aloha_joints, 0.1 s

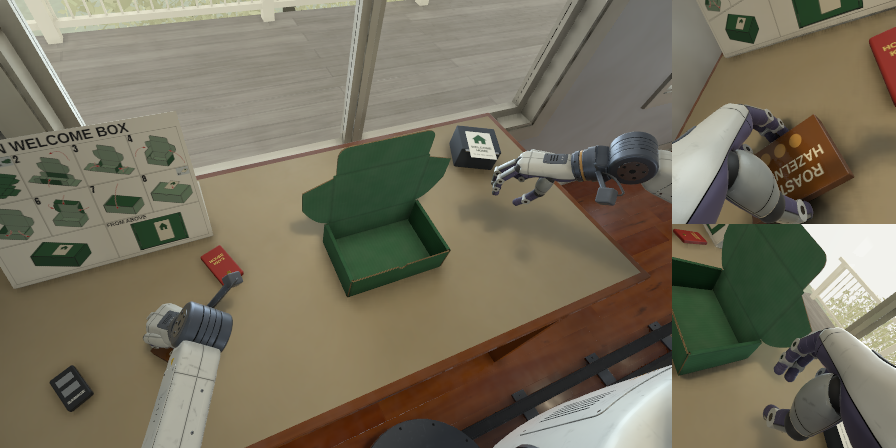R joints 50 73 -46 121 80 -52 5, 510 -242 200, 15 13 -98, 76 62 20, 34, tips 15 22 124, 24 71 125, 6 71 125, -10 40 66, -21 39 60. L joints 14 66 -25 104 30 -72 73, 511 483 20, 0 -1 -100, -73 -68 0, 77, tips 15 -1 125, 23 -93 126, 6 -93 125, -10 -40 66, -21 -39 59. Torso joints 662. Base. Camera 179 353 775, 52 -28 -80, -37 -92 9
[0.241, 1.150, -0.442, 1.813, 0.524, -1.261, 1.265, 0.80, 0.015, -0.001, 0.125, 0.023, -0.093, 0.126, 0.006, -0.093, 0.125, -0.010, -0.040, 0.066, -0.021, -0.039, 0.059, 0.868, 1.267, -0.805, 2.106, 1.392, -0.900, 0.084, 0.36, 0.015, 0.022, 0.124, 0.024, 0.071, 0.125, 0.006, 0.071, 0.125, -0.010, 0.040, 0.066, -0.021, 0.039, 0.060, 0.662, 0.000, 0.000, 0.000]

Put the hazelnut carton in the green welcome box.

[0.239, 1.146, -0.447, 1.808, 0.515, -1.255, 1.269, 0.73, 0.015, -0.004, 0.125, 0.023, -0.089, 0.126, 0.006, -0.088, 0.125, -0.010, -0.040, 0.066, -0.021, -0.039, 0.059, 0.868, 1.266, -0.805, 2.105, 1.393, -0.900, 0.084, 0.35, 0.015, 0.022, 0.124, 0.023, 0.071, 0.125, 0.006, 0.071, 0.125, -0.010, 0.040, 0.066, -0.021, 0.039, 0.060, 0.661, 0.000, 0.000, 0.000]
